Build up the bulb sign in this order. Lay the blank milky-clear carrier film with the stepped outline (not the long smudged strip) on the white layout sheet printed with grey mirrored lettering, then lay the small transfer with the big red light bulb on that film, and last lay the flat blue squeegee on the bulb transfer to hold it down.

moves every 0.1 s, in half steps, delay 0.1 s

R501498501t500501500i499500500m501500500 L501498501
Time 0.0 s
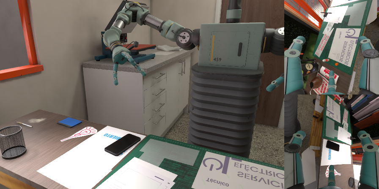C517 R483547484542560432427478435142t500418647i571541647m429541647e485478581 L602541387432568472476515596142t500582647i571459647m429459647e702536414

R504502496t500509500i492496500m508496500
R508506488t500512500i490494500m510494500
R509508484t500511500i491494500m509494500
Rt500507499i491495499m509495499
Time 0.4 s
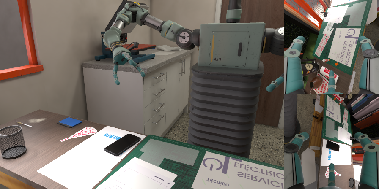C517 R484548483542560432427478435127t500429647i562536647m438536647e484479580 L602541387432568472476515596142t500582647i571459647m429459647e702536414

Rt500506500i491495500m509495500
Rt500505500i491495500m509495500
Rt500506500i490494500m510494500
Rt500507500i490494500m510494500
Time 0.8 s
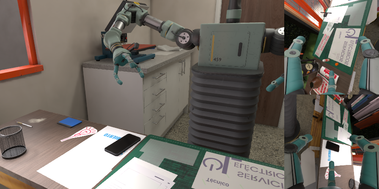C517 R484549482542560432427478435105t500436647i551530647m449530647e483480579 L602541387432568473476515596142t500582647i571459647m429459647e702536414

Rt500508500i490494500m510494500
Rt500508500i490494500m510494500
R503496503t500508500i490494500m510494500
Rt500508500i496497500m504497500
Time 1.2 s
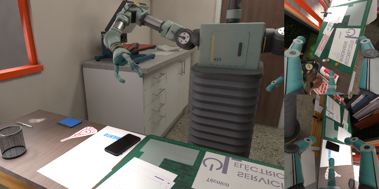C517 R484549482542560432427478435080t500446647i539522647m461522647e483480579 L602541387432568472476515596142t500582647i571459647m429459647e702536414

Rt500509500i496497500m504497500
Rt500512500
Rt500503499i493496498m507496498
Rt500512497i481490494m519490494
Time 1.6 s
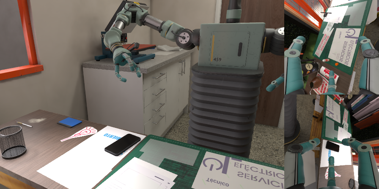C517 R485548482542560432427478435063t500459647i534519647m466519647e483479579 L602541387432568472476515596142t500582647i571459647m429459647e702536414

Rt500503499i496498499m504498499
R501498501499500501500t500512498i492496498m508496498
R500498500497500503500t500498502i510506503m490506503
R500498497493498505500
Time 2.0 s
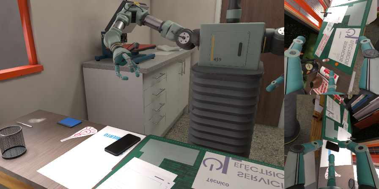C517 R484549482542560432427477435042t500467645i523513644m477513644e483479579 L602541387432568473476515596142t500582647i571459647m429459647e702536414

R497498494490496507500
R495500493488496510500e494514500
R493502490485496513500e493516499
R492502488482494516500e492520500
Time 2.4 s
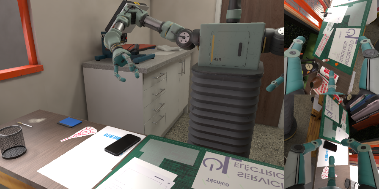C517 R483549480541558429430470435059t500462647i532519647m468519647e483481580 L602541387432568472476515596142t500582647i571459647m429459647e702536414

R489502485478492518500e489528503
R487502482476492524500e489530503
R485506481474494525500e489534503
R485506478473494529500e489536503
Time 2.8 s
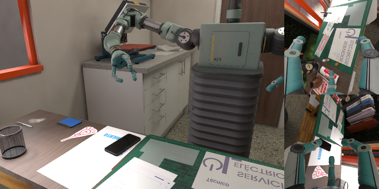C517 R481550477537553424437454437059t500462647i533519647m467519647e481485581 L602541387432568473476515596142t500582647i571459647m429459647e702535414

R483508477472492531500e486544501
R482508475470492535500e486544501
R482510472469492540500e486548501
R480512471471494544500e486548495
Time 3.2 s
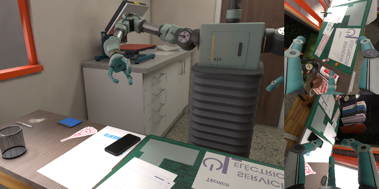C517 R478551473532545417451432445059t500462647i533519647m467519647e479492582 L602541387432568473476515596142t500582647i571459647m429459647e702536414

R480514468471494547500e486550495
R480516465472496548500e484556491
R482520464475496551500e484558488
R484522461477496555500e484558485
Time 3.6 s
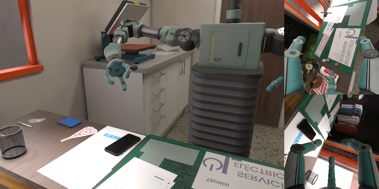C517 R473554466523538410475413457059t500462647i533519647m467519647e477501581 L602541387432568473476515596142t500582647i571459647m429459647e702536414

R487524461480494557500e484558479
R488526459481494559500e483558477
R490530458486494560500
R495532455488494563500
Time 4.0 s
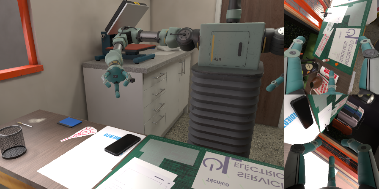C517 R470559459514533406509406468059t500462647i533519647m467519647e474511578 L602541387432568473476515596142t500582647i571459647m429459647e702535414

R499534453491492565500
R505536453494492565500
R508538453497490565500
R515538451500488568500e488550454
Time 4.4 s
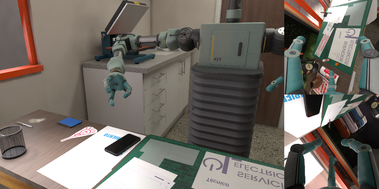C517 R469565450506532405546415474059t500462647i533519647m467519647e472521572 L602541387432568472476515596142t500582647i571459647m429459647e702535414

R519538450503484568500e488546448
R525542449507482569500e491550445
R529542448510478572500e490546440
R533538449511476570500e492540438
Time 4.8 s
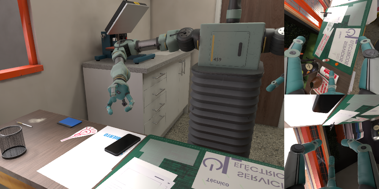C517 R472573440501535406578441479059t500462647i533519647m467519647e470529564 L602541387432568472476515596142t500582647i571459647m429459647e702535414

R538538450513474572500e493536437
R542536452514472570500e494530432
R543534453514468570500e496526434
R546530456514466567500e497522432
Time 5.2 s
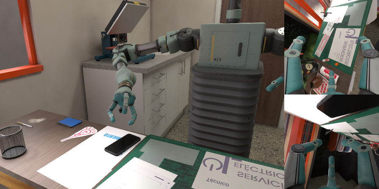C517 R479580431499543410598481490059t500462647i533519647m467519647e469536553 L602541386432568472476515596142t500582647i571459647m429459647e702535414

R546530458515464566500e500522432
R549526461517462564500e500516432
R549524464517460564500e501512433
R551522468517458562500e503506432
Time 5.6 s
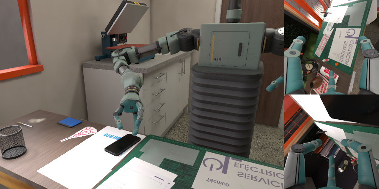C517 R487586424500552414597521513059t500462647i533519647m467519647e468539542 L602541386432568472476515596142t500582647i571459647m429459647e702535414

R548520471515458560500e504506436
R547516475515458557500e506504437
R544516478514458556500e506502440
R543512480515458552500e506498443
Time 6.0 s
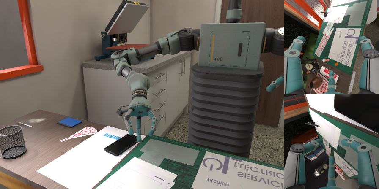C517 R495590419501560420577551539059t500462647i533519647m467519647e469541531 L602541386432568473476515596142t500582647i571459647m429459647e702535414

R540512483515458549500e508496444
R538508486513460545500e509496449
R535508489512462543500e508494453
R529506492510466539500e508492456
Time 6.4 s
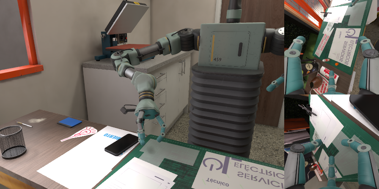C517 R502593415502567426546565560059t500462647i533519647m467519647e470540522 L602541386432568473476515596142t500582647i571459647m429459647e702535414

R527504492509468535500e508492459
R524502495510472531500e507494466
R521502495508474527500
R517502496507478522500
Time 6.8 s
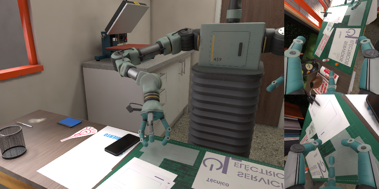C517 R506594414501572430519568571059t500462647i533519647m467519647e471539515 L602541386432568473476515596142t500582647i571459647m429459647e702535414

R513500498505482518500
R510498498503486514500
R508500500503490511500
R506498500502494507500
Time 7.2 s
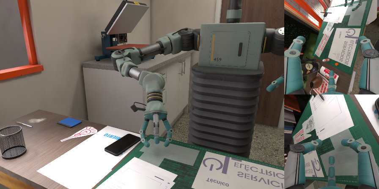C517 R509595413500574433503567574059t500462647i533519647m467519647e472537512 L602541386432568473476515596142t500582647i571459647m429459647e702535414

hold
hold
R500498503
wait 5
R499498504
hold
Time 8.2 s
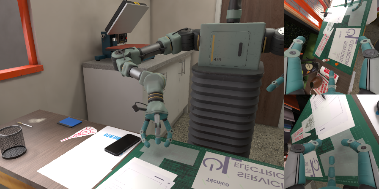C517 R509595413500574433500567574059t500462647i533519647m467519647e472537511 L602541386432568473476515596142t500582647i571459647m429459647e702535414

hold
hold
R503514503
R504532504
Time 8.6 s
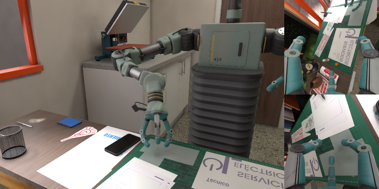C517 R509595413500574433500567574059t500462647i533519647m467519647e472537511 L602541386432568473476515596142t500582647i571459647m429459647e702535414

R504542504
R503536503
R501528501
R502524504
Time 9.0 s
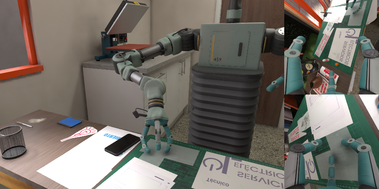C517 R510602413500574433500567574059t500462647i533519647m467519647e473541511 L602541386432568473476515596142t500582647i571459647m429459647e702535414

R505514513
R511512524500502500500
R521508539500506500500i500504501m499504501
R529506554501508499500m498506501
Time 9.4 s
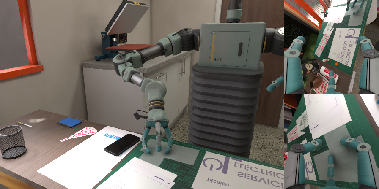C517 R510604415499574433501567574056t500462647i533514646m469514646e473543512 L602541386432568473476515596142t500582647i571459647m429459647e702535414

R534506567501510499500i501506501m497508502
R535506571501510499500i501507501m496509502
R534506567501508499500i501508501m496510502
R529506560503508500500i501509502m495511502
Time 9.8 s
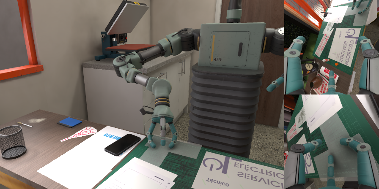C517 R516604425495574432505568573056t500462647i533514646m469514646e473546516 L602541387432568473476515596142t500582647i571459647m429459647e702535414

R523506549503506500500i501510502
R520508537i501510501m495512501
R512508525i500511501
Ri500512500m494512501
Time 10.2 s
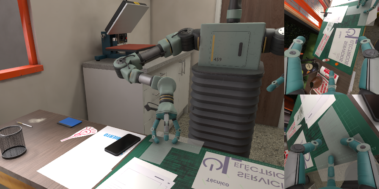C517 R519603432493573433507568573057t500462647i534516647m469516646e473548519 L602541386432568473476515596142t500582647i571459647m429459647e702535414

Rm494513502
Ri500512501
Ri500512501
R503510508m494513502
R503504506
R502494504t500505500i497504501m501505502
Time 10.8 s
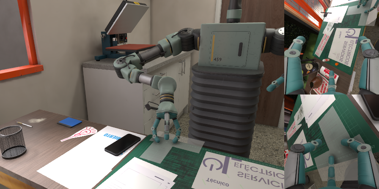C517 R520603433493573432507568573058t500462647i533518646m468518646e473548520 L602541386432568473476515596142t500582647i571459647m429459647e702535414

R503484506t500506500i496499501m504500501
R502476510t500506500i496497500m505497500
R501476520496494499500t500506500i496495500m506495499
R500484533490486499500i495496499m505495499
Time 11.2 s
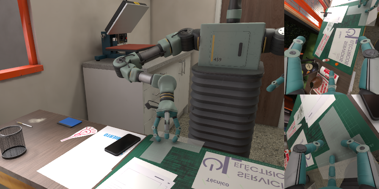C517 R520601433493574434507567574052t500468647i529519647m471519648e473547519 L602541386432568473476515596142t500582647i571459647m429459647e702535414

R498494552484478499500t500506498i492495497m508494497
R497498568480474498500t500501500i497498500m502499500
R496500581480472498500t500499500
R495502588479470497500m498501501
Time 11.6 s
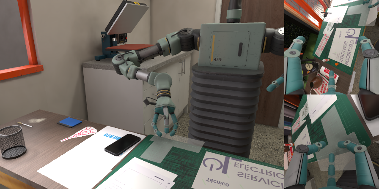C517 R520599441501569428500572569036t500474646i523514646m478513646e470545532 L602541386432568473476515596142t500582647i571459647m429459647e702535414

R497502589479470497500
R497502589479470497500 L501498501
R499502586479470497500
R499504584480470498500
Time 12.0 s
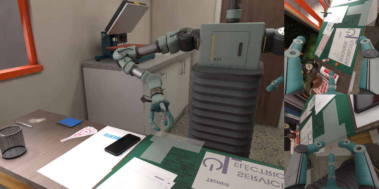C517 R519599456516559421490581558040t500472646i524514647m476514647e469539554 L602541387432568473476515596142t500582647i571459647m429459647e702535414

R499518567486478498500
R499532545
R501550520499496499500
R502560504
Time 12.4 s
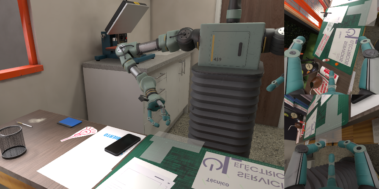C517 R519602468528552419483586549040t500472646i524514647m476514647e472535567 L602541387432568472476515596142t500582647i571459647m429459647e702535414

R503550497
hold
hold
hold
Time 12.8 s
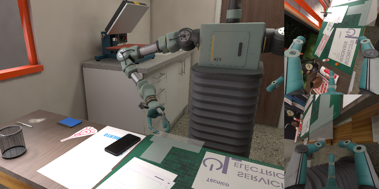C517 R520611468528552419484586549040t500472646i524514647m476514647e473542566 L602541386432568473476515596142t500582647i571459647m429459647e702535414

hold
R501498490
R503498476
R507498457
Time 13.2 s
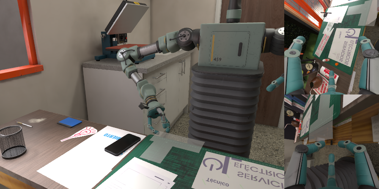C517 R520611467528552419484586549040t500472646i524514647m476514647e473542566 L602541387432568472476515596142t500582647i571459647m429459647e702535414

R511496447
R512496443
R511496447t500503500i498499500m502499500
R508496459t500503499i495497498m505497498
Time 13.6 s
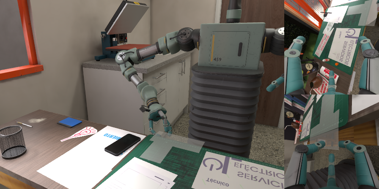C517 R521611458528552419484586549040t500472646i524514647m476514647e472545558 L602541386432568473476515596142t500582647i571459647m429459647e702535414

R506496470t500503500i497498500m503498500
R502494483i497498499m502499499
R500492492t500505499i494496498m506497498
R499488499t500504500i496498500m503498500
